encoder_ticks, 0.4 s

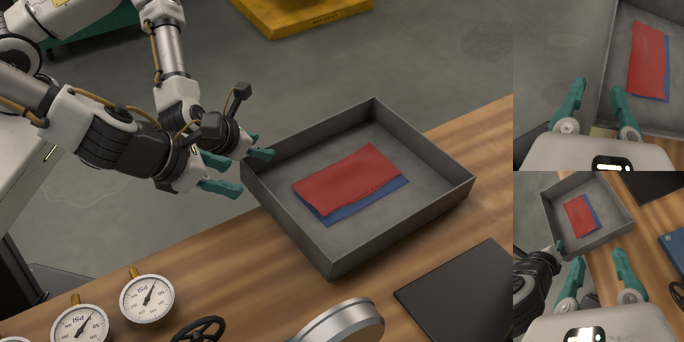R joints -45 12 -33 113 -109 -23 -80, 534 -5 193, 62 43 -65, 57 -82 0, 40. L joints 41 62 72 111 67 -87 122, 530 190 67, 48 57 -67, 76 -65 0, 36. Torso joints 635. Camera 710 -485 757, -18 65 -73, 96 26 0
1537,2187,1668,3336,812,1790,1137,40,2519,2758,2864,3316,2808,1059,3436,36,635

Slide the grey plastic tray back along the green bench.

1537,2187,1668,3336,813,1790,1136,40,2506,2779,2836,3314,2785,1067,3457,36,635
